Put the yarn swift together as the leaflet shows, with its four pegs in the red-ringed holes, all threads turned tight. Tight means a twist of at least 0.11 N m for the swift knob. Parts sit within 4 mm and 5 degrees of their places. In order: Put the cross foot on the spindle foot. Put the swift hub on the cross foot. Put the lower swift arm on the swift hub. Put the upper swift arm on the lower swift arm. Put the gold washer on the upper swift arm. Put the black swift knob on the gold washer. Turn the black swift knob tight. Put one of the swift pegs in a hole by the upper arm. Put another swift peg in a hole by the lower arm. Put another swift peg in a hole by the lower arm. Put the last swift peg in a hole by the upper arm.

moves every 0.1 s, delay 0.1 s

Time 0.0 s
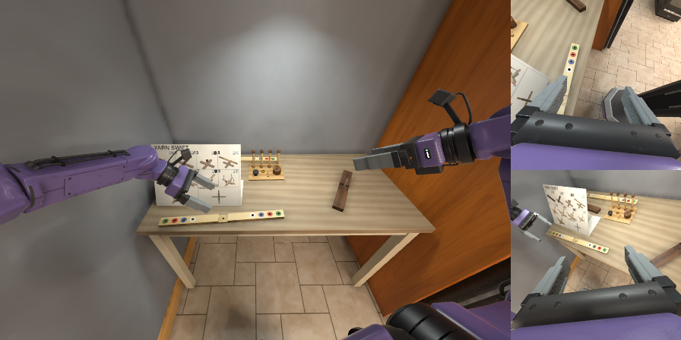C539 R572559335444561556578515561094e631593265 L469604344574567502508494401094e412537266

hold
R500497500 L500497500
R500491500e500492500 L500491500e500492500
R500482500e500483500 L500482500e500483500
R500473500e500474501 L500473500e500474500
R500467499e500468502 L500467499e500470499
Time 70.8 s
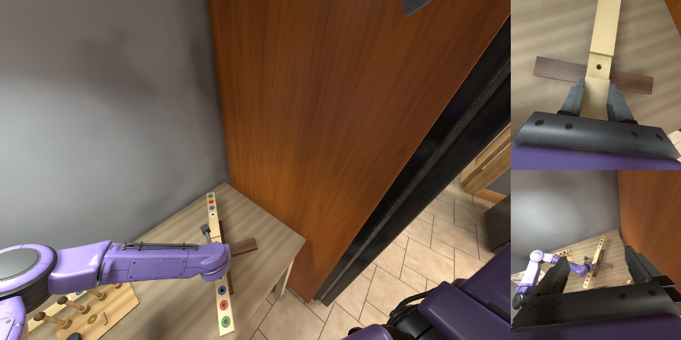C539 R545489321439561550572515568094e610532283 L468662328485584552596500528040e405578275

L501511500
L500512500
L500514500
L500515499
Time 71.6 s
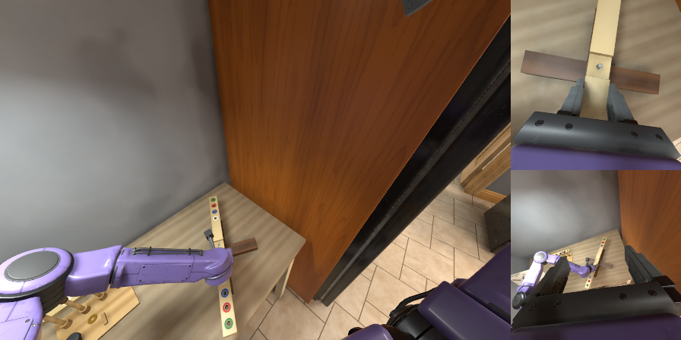C539 R545489321439561550572515568094e611532284 L470670329485584553596499528040e408584276

hold
hold
hold
L501498500
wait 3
L500503500
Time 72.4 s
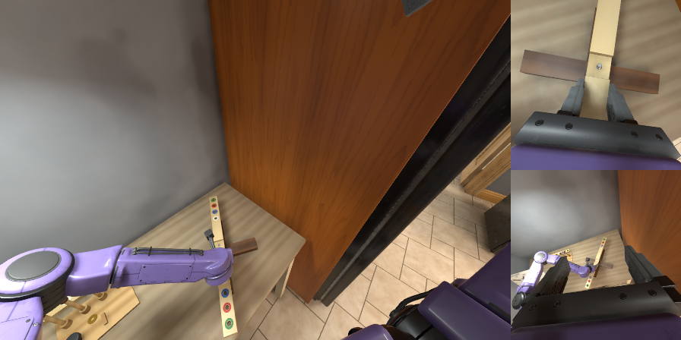C539 R545489321439561550572515568094e611532284 L470670329485584552596499528040e408584276

L500508499
L500511499
L500510500
hold
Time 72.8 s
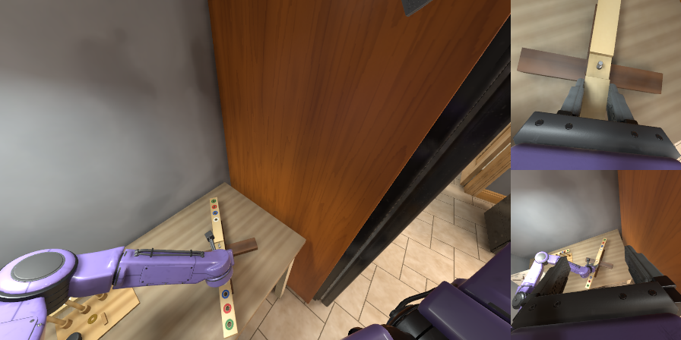C539 R545489321439561550572515568094e611532284 L470673329485584553596499528040e408585276

L500502500
hold
hold
L500501499499500500516
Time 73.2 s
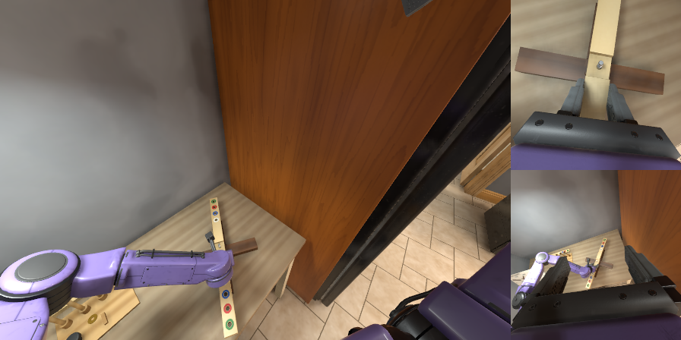C539 R545489321439561550572515568094e611532284 L470673329485584553596499528040e409586277

hold
hold
hold
L501492497
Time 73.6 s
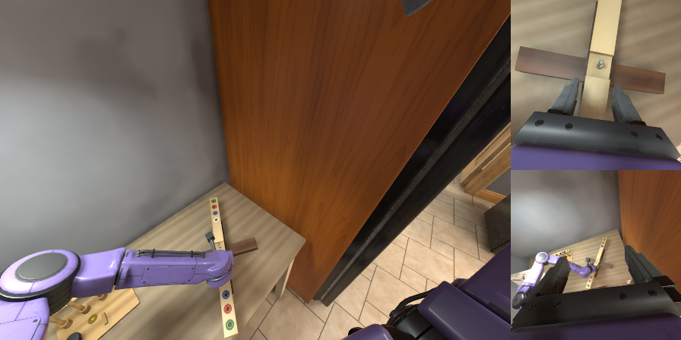C539 R545489321439561550572515568094e611532284 L470674329485584552596500528056e409586277

L502478492
L504461485500499500500
L505448479500498500500
L503439479499495500503
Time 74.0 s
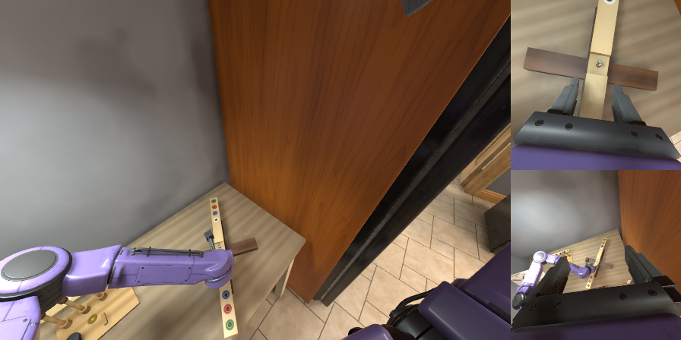C539 R545489321439561550572515568094e611533284 L471664325485584552596499529056e407580276

L499433486498492500500
L488434493498487500500
L472441497498482500500
L454455496499477500500
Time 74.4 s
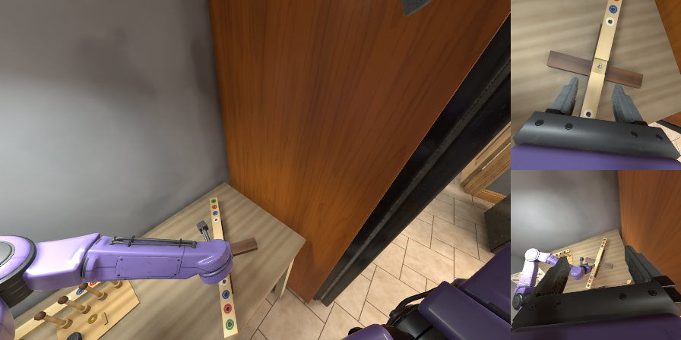C539 R545489321439561550572515568094e610533284 L469645321481585550593499537059e405570275

L441469495500475501500
L431482493501474502503
L426492492502474502500
L424498491502474502500
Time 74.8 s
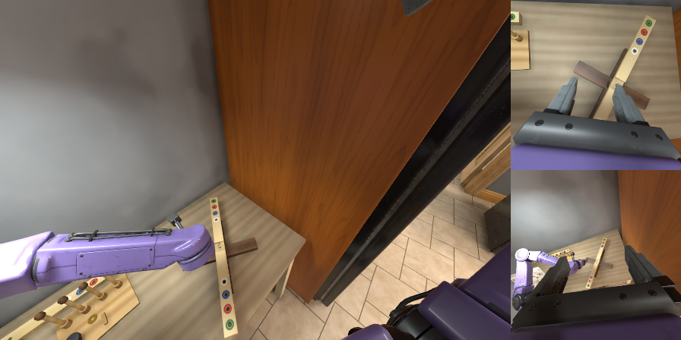C539 R545489321439561550572515568094e611533284 L451635320468584543579499561062e396562267

L423501490502475502500
L422503490501475503500
L422504490501475503500
L422504489501474504500
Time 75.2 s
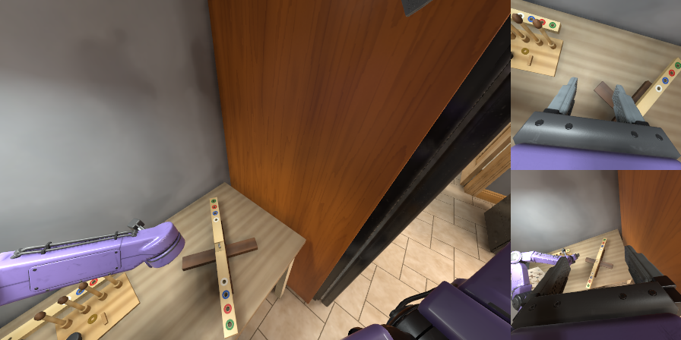C539 R545489321439561550572515568094e611533284 L426635317456583534560499580062e386562255

L422504489501474504500
L423504489501475504500
L423504489501475503500
L423504488501475503503
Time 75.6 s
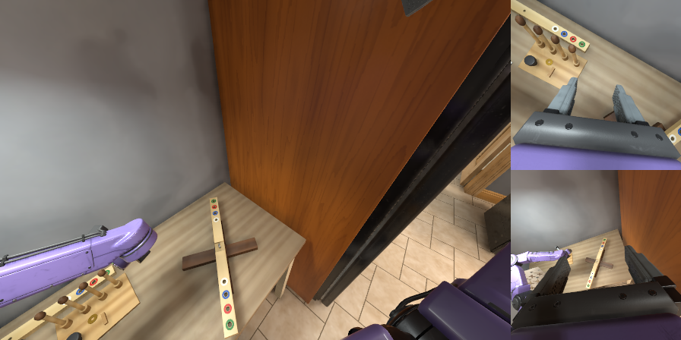C539 R545489321439561550572515568094e611533284 L401636313445581521535500594062e380563244

L423504488501475503500
L424505488500475504500
L424505488500475504500
L425506487500475504500
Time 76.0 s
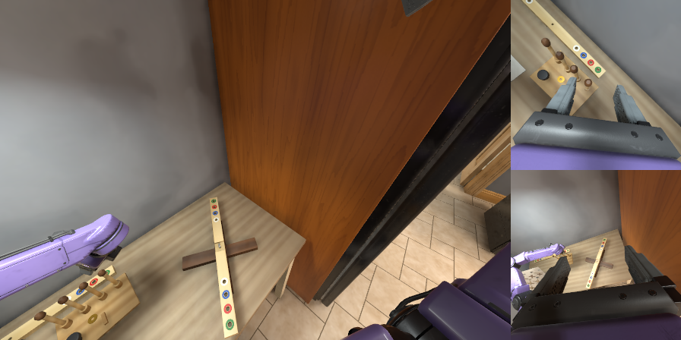C539 R545489321439561550572515568094e611533284 L376638310439579505507500600065e376565236

L427508485500475503500
L430511483499475503500
L433515481499475502500
L438521478500475501500
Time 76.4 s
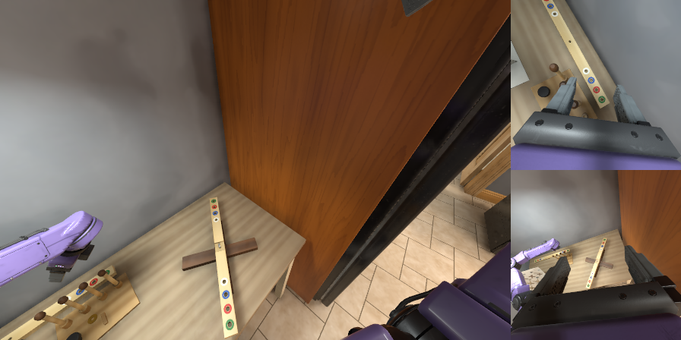C539 R545489321439561550572515568094e611533284 L353641305438577487479500598065e375567234

L444527475500474500500
L451534470501474499500
L458542466501475498500
L465548462502476498500
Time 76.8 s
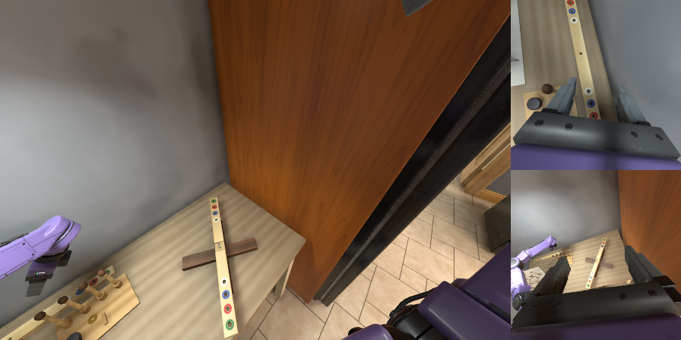C539 R545489321439561550572515568094e611533284 L335650296445578469452500588065e376572237

L470553461503477497500
L475552464503480498500
L479549469503484498500
L483543475502490499500
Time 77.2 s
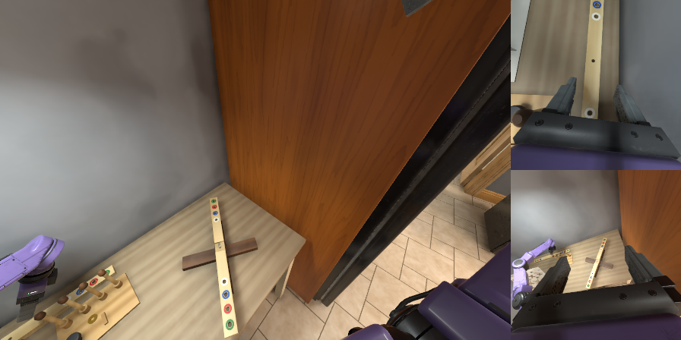C539 R545489321439561550572515568094e611532284 L325667284457580459431500573065e376581239

L486538481
L490529487501498500500
L494518493
hold
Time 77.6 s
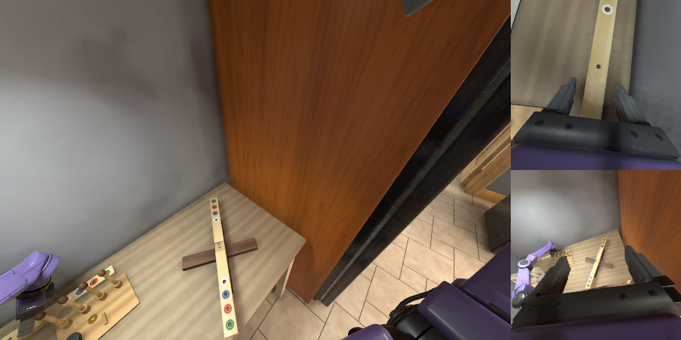C539 R545489321439561550572515568094e611532284 L320679278460581457426500568065e378589240

hold
hold
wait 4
L500500501
hold
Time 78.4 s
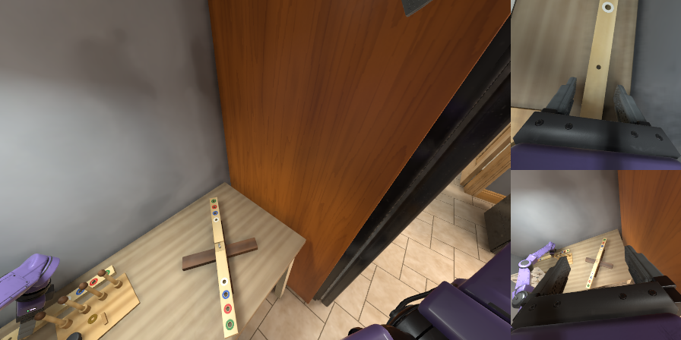C539 R545489321439561550572515568094e611532284 L320680278460581457427500568065e378590240

hold
hold
L499507498
L497514497
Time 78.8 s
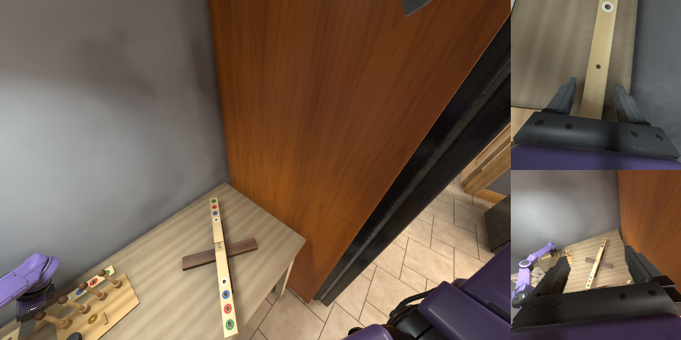C539 R545489321439561550572515568094e611532284 L320680278460581457426500568065e378590241

L496518496
L496518496
L498512498
hold
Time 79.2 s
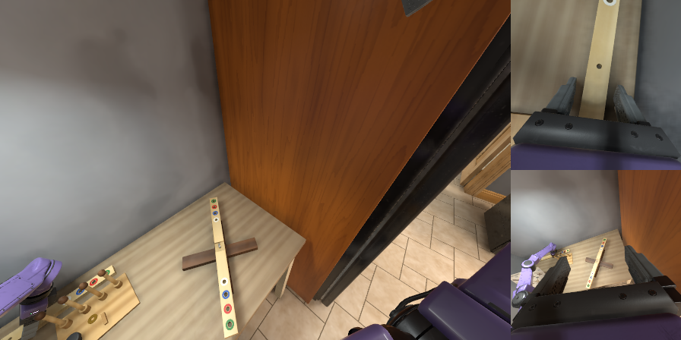C539 R545489321439561550572515568094e611532284 L319686277460581457426500568065e380594242

hold
L500500500500500500460
L500500500500500500460
L500500500500500500460
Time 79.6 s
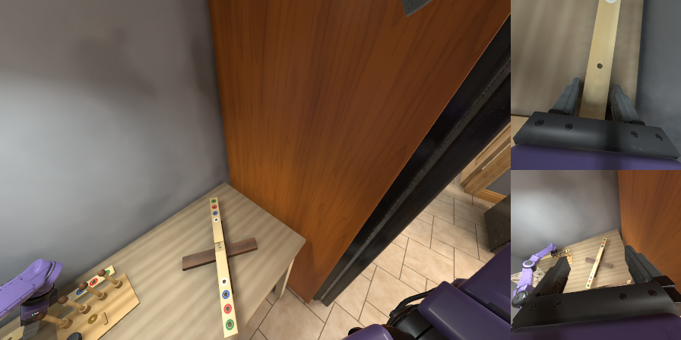C539 R545489321439561550572515568094e611532284 L319686276460581457426500568040e380595243

L500500500500500500490
L500498500500500499490
L500488500500500499490
L500476500
L500468500
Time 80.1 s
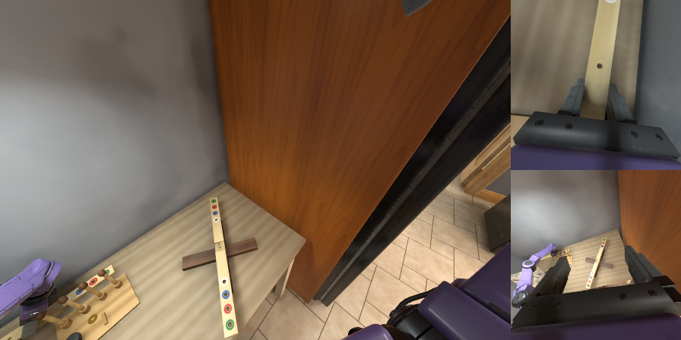C539 R545489321439561550572515568094e611532284 L319685276461581457427500568039e380594243

L501467499
L501477499
hold
hold
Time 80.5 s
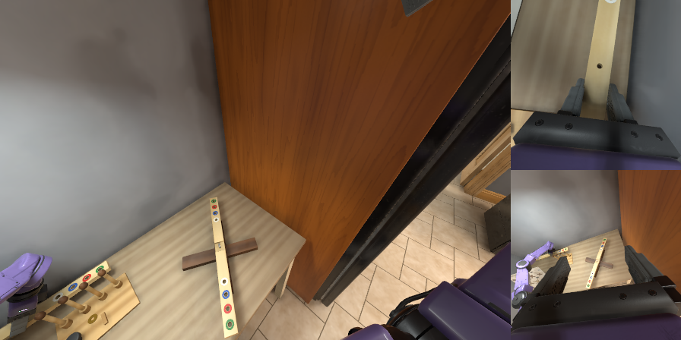C539 R545489321439561550572515568094e611532284 L319676276461582457427500568039e377587238

hold
L500499500499500501500
hold
hold
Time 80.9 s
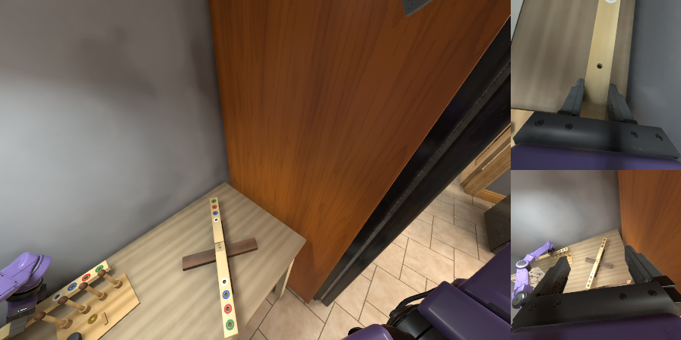C539 R545489321439562550572515568094e611532284 L319675276461581457426500568039e377587238

L505484500
L509468501e493482481
L514449501500501500500
L518439500
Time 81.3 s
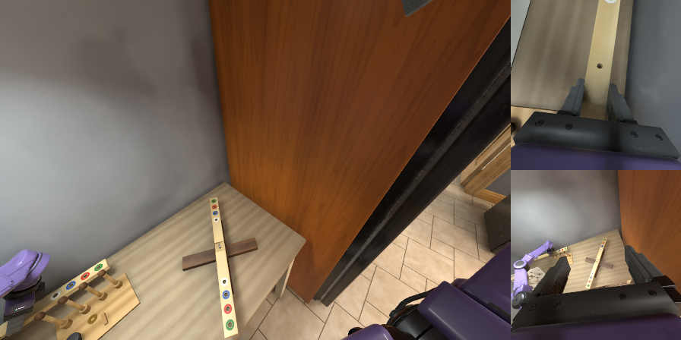C539 R545489321439562550572515568094e611532283 L321670276460581457427500568039e376585236

L521432500
L522431500499501500500
L525431502499502500500
L528434503499503500500
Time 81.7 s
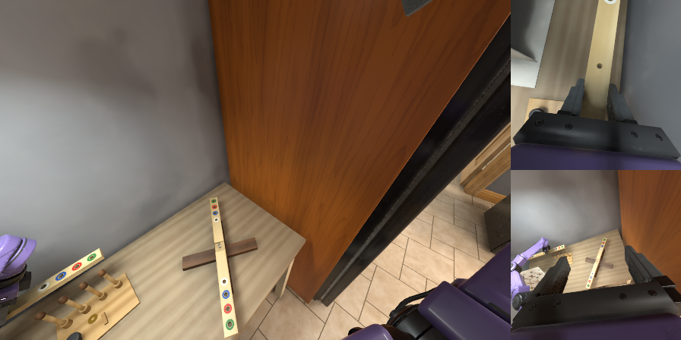C539 R545489321439561550572515568094e611533284 L327648277459581458428500569039e373575226

L535437505500505500500
L541442507500508500500
L549449510499511500500
L555456512499514499500
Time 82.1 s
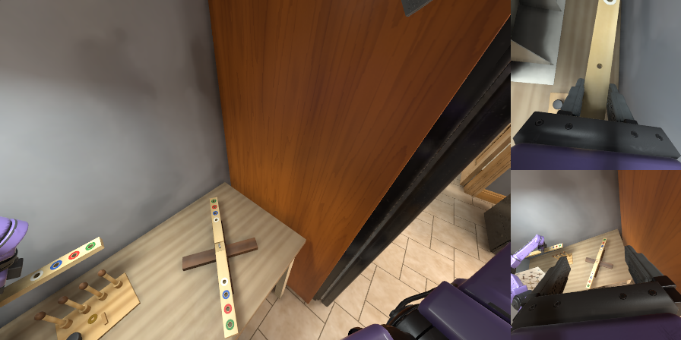C539 R545489321439562550572515568094e611532284 L338628279456581461433499574039e373568219

L561465515499517499500
L564473516499519499500
L567480518499520500500
L569485518499521500500
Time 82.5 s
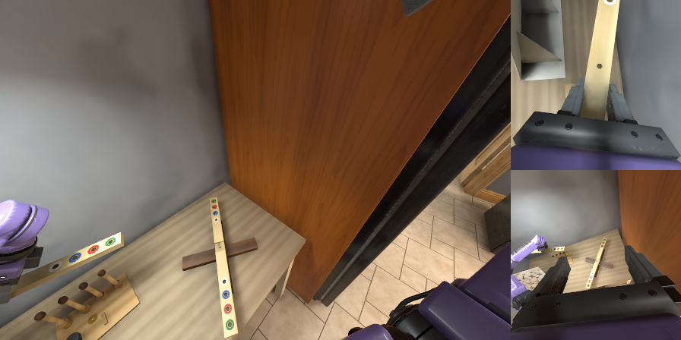C539 R545489321439562550572515568094e611532284 L357617283450581469448500585039e373563217

L570488519500522500500
L570491519500522500500
L570492520500522500500e507490530
L570492520499522500500e509489534
